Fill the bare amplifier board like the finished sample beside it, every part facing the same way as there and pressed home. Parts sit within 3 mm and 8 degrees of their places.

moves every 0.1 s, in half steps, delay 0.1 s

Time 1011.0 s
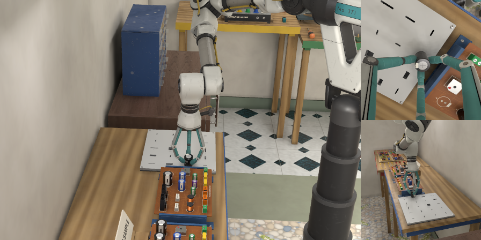C527 R513752668500600510495510401022t500485696i513515700m486508700e531632738

R504488489518500501500
R506488478532500500500
R505488471540500498500
R504490465545500498500
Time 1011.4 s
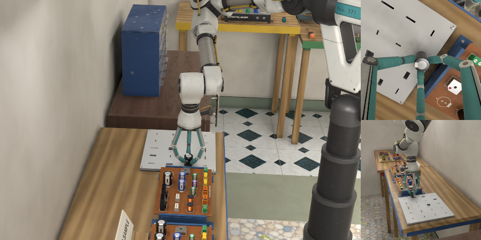C527 R514752668500599515495515401022t500484696i512514700m486507700e531637736

R505492464545502498500
R504492468538502498500
R505490475523500499500
R505488487503500502500
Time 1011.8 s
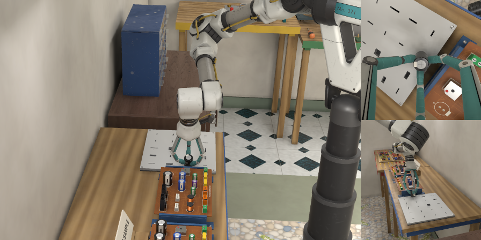C527 R513752666502592538495538408022t500483697i513513699m486507699e530657723

R506484501482500504500
R506480510467500502500
R506480517460500502500
R506482522457500503500
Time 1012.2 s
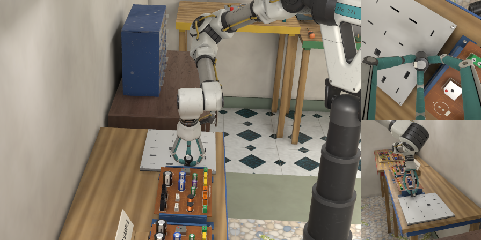C527 R513752666502594534496534406022t500483697i512514699m486507700e531653726

R507484525455502502500
R506486522462502502500
hold
hold
